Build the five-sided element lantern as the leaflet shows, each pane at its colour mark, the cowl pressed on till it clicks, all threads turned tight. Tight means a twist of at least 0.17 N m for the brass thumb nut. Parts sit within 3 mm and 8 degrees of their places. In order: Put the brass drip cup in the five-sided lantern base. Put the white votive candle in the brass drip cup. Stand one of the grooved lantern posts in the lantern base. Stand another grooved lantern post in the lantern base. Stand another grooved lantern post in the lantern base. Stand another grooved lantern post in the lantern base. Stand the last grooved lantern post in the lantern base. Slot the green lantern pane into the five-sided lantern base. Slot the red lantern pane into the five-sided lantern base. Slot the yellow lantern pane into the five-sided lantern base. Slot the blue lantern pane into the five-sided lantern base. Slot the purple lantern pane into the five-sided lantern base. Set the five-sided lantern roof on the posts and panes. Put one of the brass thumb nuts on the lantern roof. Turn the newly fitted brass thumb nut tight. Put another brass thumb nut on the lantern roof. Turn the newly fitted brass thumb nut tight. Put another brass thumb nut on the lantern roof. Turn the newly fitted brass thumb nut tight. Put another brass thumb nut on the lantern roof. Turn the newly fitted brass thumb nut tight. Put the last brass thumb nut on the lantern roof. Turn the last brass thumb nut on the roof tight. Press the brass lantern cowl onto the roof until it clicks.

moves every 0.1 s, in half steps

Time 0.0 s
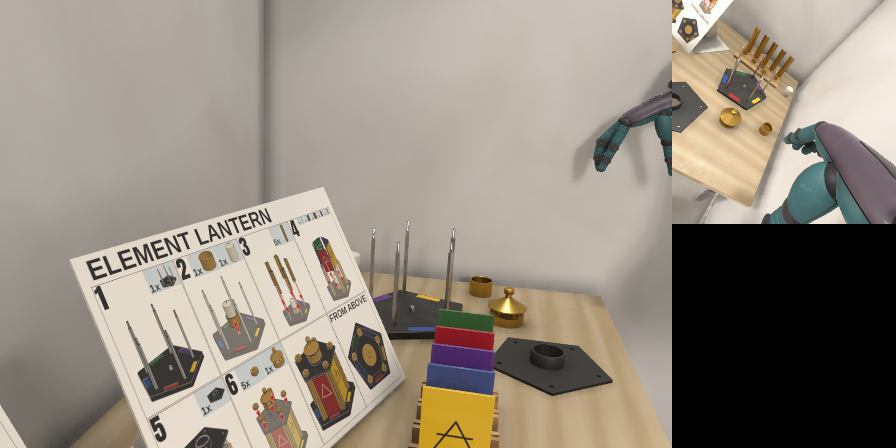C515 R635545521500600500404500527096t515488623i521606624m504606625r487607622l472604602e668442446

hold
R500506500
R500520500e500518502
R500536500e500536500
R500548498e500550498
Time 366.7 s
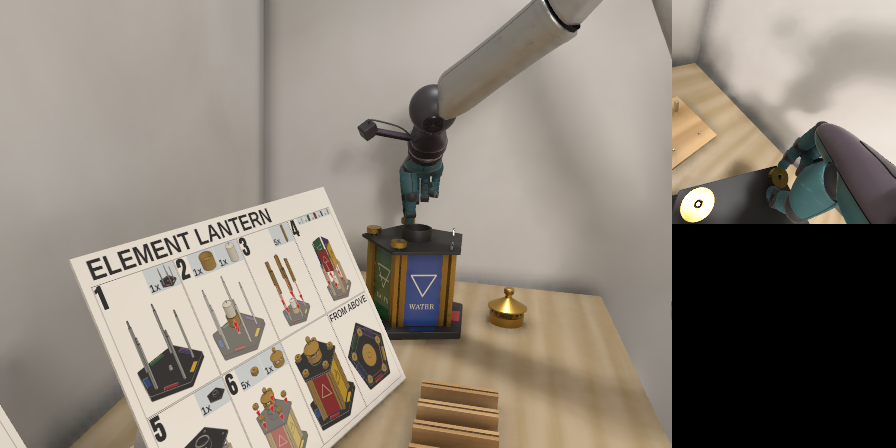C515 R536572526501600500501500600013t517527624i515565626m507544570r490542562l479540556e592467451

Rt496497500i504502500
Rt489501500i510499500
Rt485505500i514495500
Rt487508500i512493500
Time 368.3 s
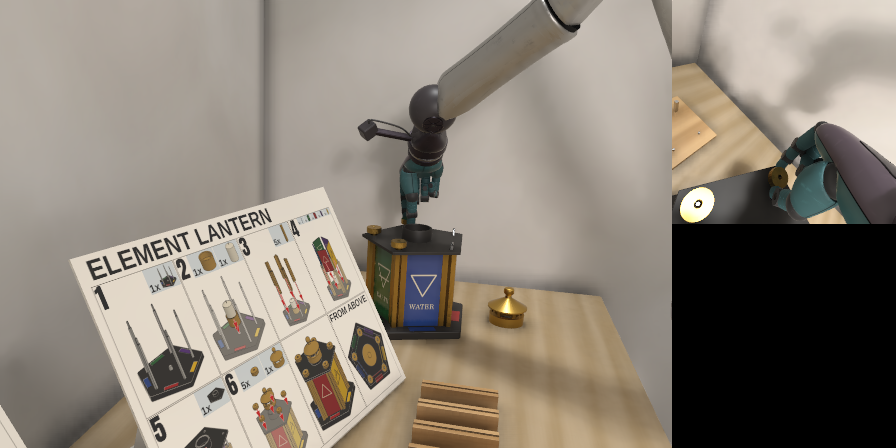C515 R536572526501600500501500600010t513529624i518563626m507544570r490542562l479540556e592467451

Rt504500500i497500500
Rt502497500i498502500
Rt502496500i499504500
Rt499497500i502503500
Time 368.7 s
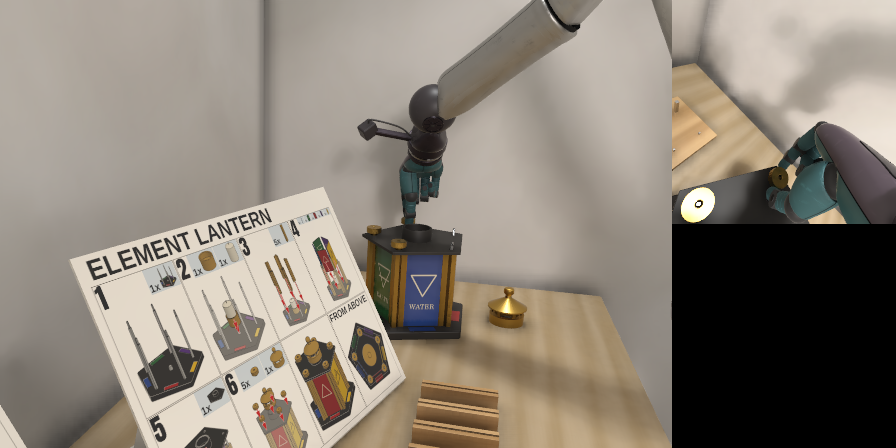C515 R536572526501600500501500600015t517525625i515566626m507544570r490542562l479540556e592467451

Rt492499500i508501500
Rt486503500i513496500
Rt485507500i513493500
Rt491508499i507492499
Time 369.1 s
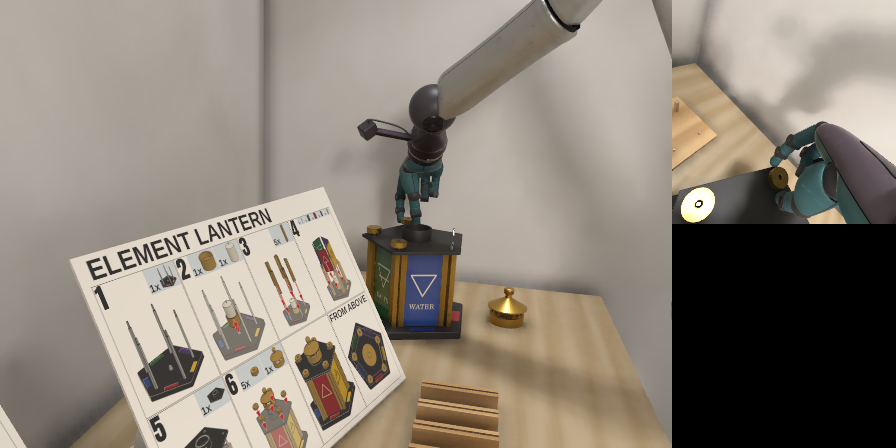C515 R536572526501600500501500600009t501529625i530562626m507544570r490542562l479540556e592467451

Rt500509499i501492498
Rt506510499i495490498
Rt508510499i494490498
Rt509505500i495493498
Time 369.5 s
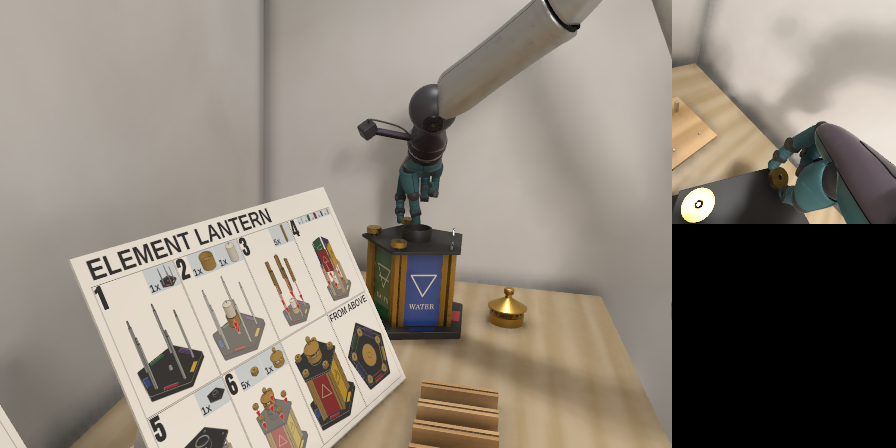C515 R536572526501600500501500600001t502535624i528557626m507544570r490542562l479540556e592467451

Ri495493497
Rt510505499i495493497
Rt510506498i494493497
Rt510506498i493493497
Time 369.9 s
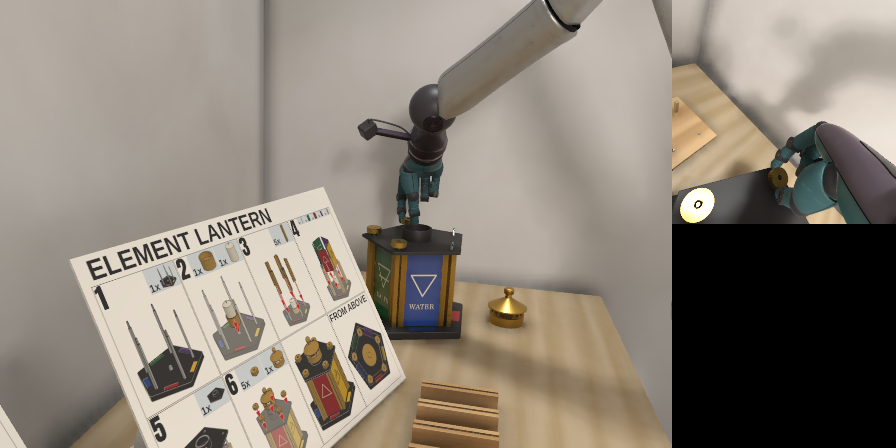C515 R536572526501600500501500600006t507531624i525560626m507544570r490542562l479540556e592467451

Rt511507498i493492497
Rt510509498i494491497
Rt509510497i496490497
hold
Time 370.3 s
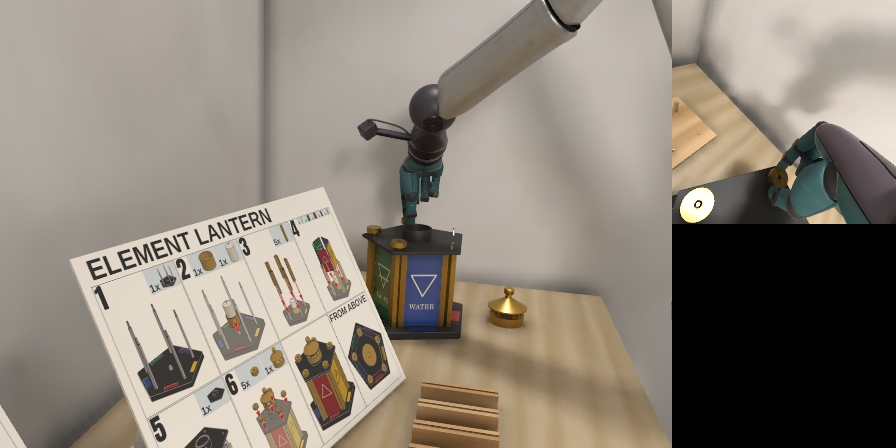C515 R536572526501600500501500600010t515528625i516563626m507544570r490542562l479540556e592467451

Rt503499499i499501499
Rt501496500i499504500
Rt500496500i500504500
Rt495498500i505502500
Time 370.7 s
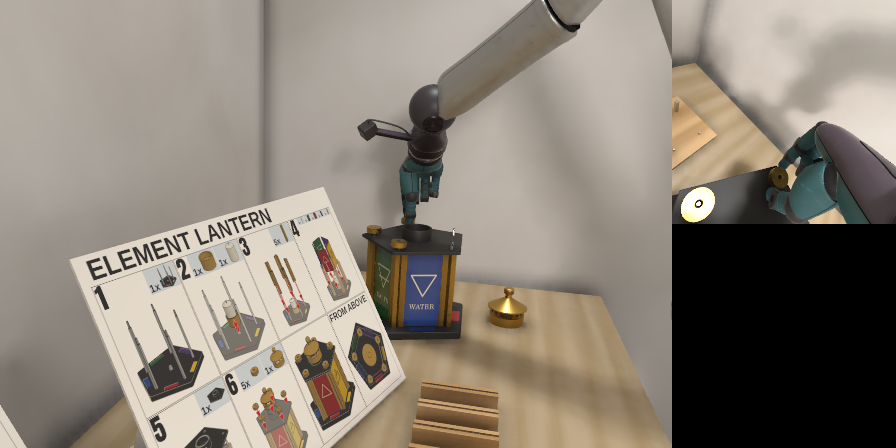C515 R536572526501600500501500600015t516525624i515566626m507544570r490542562l479540556e592467451

Rt488501500i511498500
Rt485506500i514494500
R502500500t489508500i511493500
Rt497508499i504492499
